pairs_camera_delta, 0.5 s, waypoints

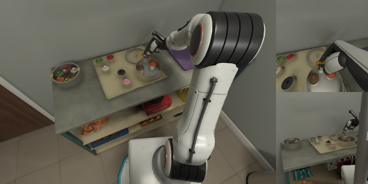R 54 -265 885, -57 41 71, 13 -81 57, 0, tips 22 52 176, 23 82 177, 9 64 90, -15 61 80, -31 59 72. Camera 716, 0 -57 -82

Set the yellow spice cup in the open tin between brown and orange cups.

position x=+1 y=+18 z=+25 rotation rx=+0.3 ry=-0.3 rz=-1.0 thumb thumb_x=+2 thumb_y=+10 thumb_z=-4 index index_x=+1 index_y=-10 index_z=-3 middle middle_x=+0 middle_y=+0 middle_z=+1 ring ring_x=+0 ring_y=+0 ring_z=+0 little little_x=+1 little_y=+0 little_z=+0
